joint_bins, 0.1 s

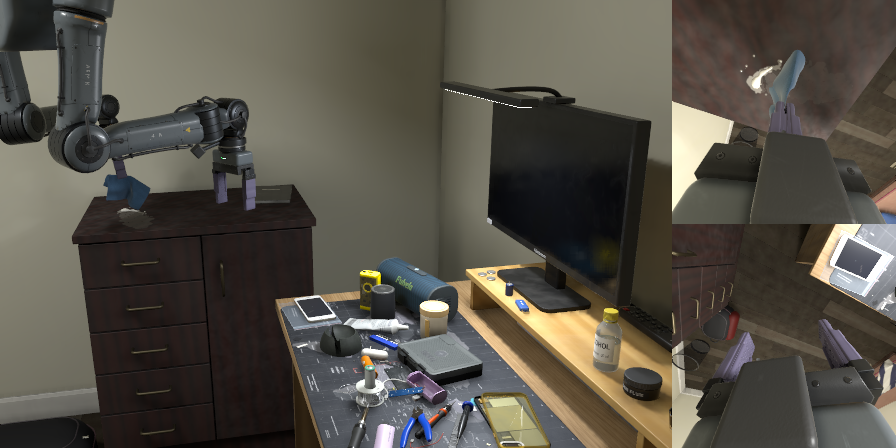R joints -15 -3 4 114 -10 -99 5, 345 -250 148, 0 0 -100, 0 -100 0, 94. L joints -2 -10 34 101 -31 -90 -27, 394 360 122, 13 -5 -99, -39 -92 0, 2. Torso joints 668. Base. Camera -631 -1496 550, 70 66 -28, 68 -73 -2

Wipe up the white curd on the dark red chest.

128 128 128 128 128 128 128 255 123 129 119 129 131 131 134 0 128 128 128 128
